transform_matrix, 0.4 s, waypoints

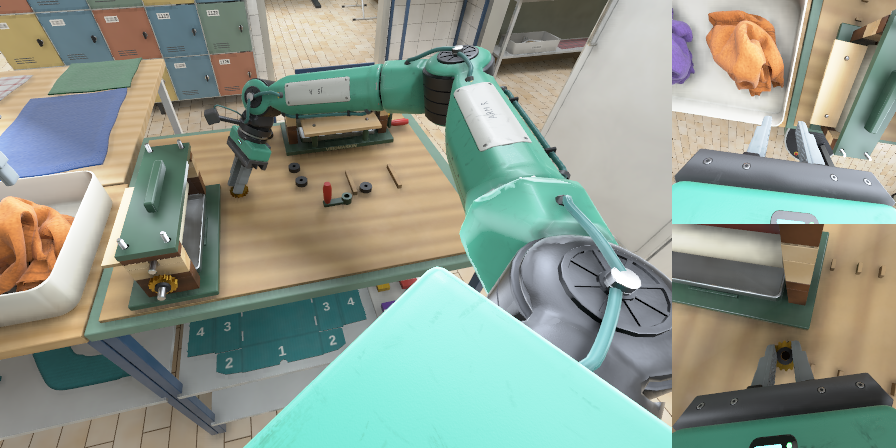R 694 -291 34, 8 50 -86, 99 -16 0, 22. L 706 46 239, 1 0 -100, -51 -86 0, 34. Base. Head -44 47. Camera 114 -57 534, 49 -47 -74, -69 -72 0
right matrix: 0.137 0.987 0.079 0.694 0.852 -0.158 0.500 -0.291 0.506 -0.001 -0.863 0.034; gripper: 0.022
left matrix: 0.858 -0.513 0.010 0.706 -0.513 -0.858 -0.004 0.046 0.010 -0.002 -1.000 0.239; gripper: 0.034
base: 0.000 0.000 0.000
head: -0.761 0.823

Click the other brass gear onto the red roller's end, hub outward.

right matrix: -0.094 0.996 -0.010 0.645 0.975 0.094 0.200 -0.239 0.200 0.009 -0.980 0.133; gripper: 0.000
